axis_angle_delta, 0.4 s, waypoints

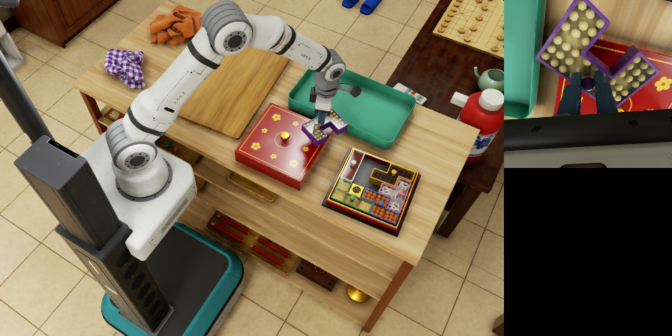R 535 -335 141, 0 0 -100, -94 -33 0, 15. Base. Camera -400 -681 1314, 46 31 -83, 53 -85 -2

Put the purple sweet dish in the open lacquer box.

position: -3.7 -16.5 -1.3; rotation: -0.01 0.01 1.00 26.3; gripper: 0.0
base: 0.0 0.0 0.0
